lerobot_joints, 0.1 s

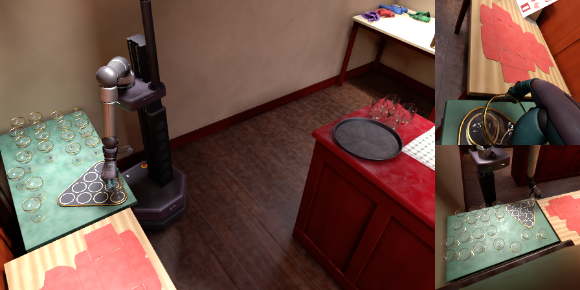R joints -52 68 -9 104 -8 -29 13, 401 350 110, 1 -2 -100, 70 72 0, 80, tips 15 -1 124, 24 94 125, 6 94 125, -10 43 56, -22 42 51. Torso joints 836. Base. Camera 893 1605 1483, -53 -53 -66, -71 70 0
{"j1.pos": -51.8, "j2.pos": 68.2, "j3.pos": -8.6, "j4.pos": 104.2, "j5.pos": -7.6, "j6.pos": -29.4, "j7.pos": 13.0, "grip.pos": 84, "thumb_x.pos": 15.5, "thumb_y.pos": -1.0, "thumb_z.pos": 124.3, "index_x.pos": 23.7, "index_y.pos": 94.2, "index_z.pos": 125.2, "middle_x.pos": 6.1, "middle_y.pos": 94.2, "middle_z.pos": 125.1, "ring_x.pos": -10.0, "ring_y.pos": 43.0, "ring_z.pos": 55.8, "little_x.pos": -21.9, "little_y.pos": 41.6, "little_z.pos": 50.8, "t1.pos": 836.5, "forward.pos": 0.0, "left.pos": 0.0, "turn_left.pos": 0.0}

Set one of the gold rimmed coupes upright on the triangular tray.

{"j1.pos": -51.8, "j2.pos": 68.4, "j3.pos": -8.6, "j4.pos": 104.1, "j5.pos": -7.5, "j6.pos": -29.4, "j7.pos": 13.0, "grip.pos": 83, "thumb_x.pos": 15.4, "thumb_y.pos": -2.1, "thumb_z.pos": 124.3, "index_x.pos": 23.6, "index_y.pos": 95.3, "index_z.pos": 125.3, "middle_x.pos": 6.2, "middle_y.pos": 95.3, "middle_z.pos": 125.1, "ring_x.pos": -10.1, "ring_y.pos": 43.2, "ring_z.pos": 55.7, "little_x.pos": -21.1, "little_y.pos": 40.8, "little_z.pos": 51.5, "t1.pos": 836.4, "forward.pos": -0.1, "left.pos": -0.1, "turn_left.pos": 0.0}
